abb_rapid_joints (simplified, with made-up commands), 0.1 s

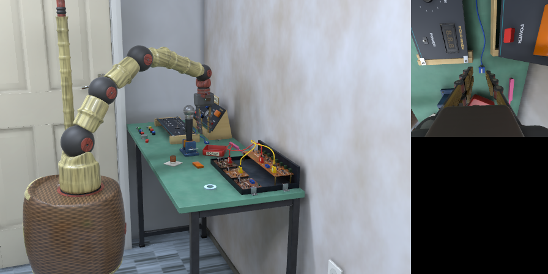R joints -43 36 14 60 -4 71 -57, 576 488 74, 2 -6 -100, 98 20 1, 32. Torso joints 16. Base. Camera 343 -1860 707, 10 96 -27, 99 -10 0
MoveAbsJ [-43.1,36.2,13.8,60.1,-3.6,71.1,-57.2], v10, fine, tool0;
g_MoveTo 32.5;
Set_torso [15.5];
Set_base [0.0,0.0,0.0];

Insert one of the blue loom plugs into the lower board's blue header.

MoveAbsJ [-42.9,37.3,14.4,59.9,-3.6,69.7,-57.0], v100, fine, tool0;
